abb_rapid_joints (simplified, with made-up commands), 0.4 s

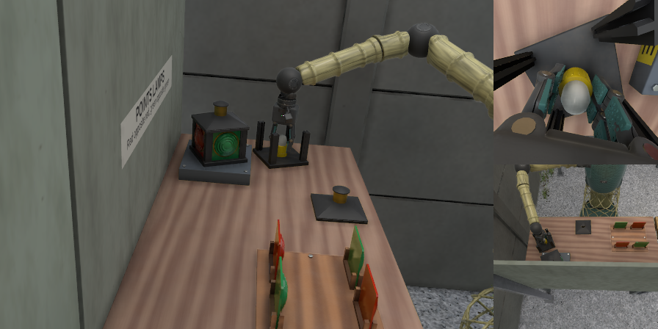R joints 120 54 45 90 -72 -71 -58, 794 -454 902, 0 0 -100, 99 -10 0, 44. Torso joints 591. Base. Camera 718 1209 1572, 10 -90 -41, -99 -15 8
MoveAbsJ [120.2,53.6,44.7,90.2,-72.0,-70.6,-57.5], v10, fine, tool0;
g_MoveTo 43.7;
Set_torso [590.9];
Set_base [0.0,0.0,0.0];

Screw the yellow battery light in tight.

MoveAbsJ [119.5,53.3,44.5,89.9,-72.0,-69.8,-57.5], v20, fine, tool0;
g_MoveTo 34.1;
Set_base [0.1,0.0,0.0];
